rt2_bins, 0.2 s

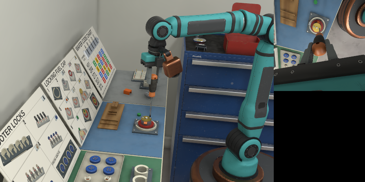R 574 86 1032, 1 -1 -100, -96 -27 -1, 31. Camera 905 1481 1627, -17 -90 -41, -99 16 5

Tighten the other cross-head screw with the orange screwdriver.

0 129 128 127 128 127 49 205
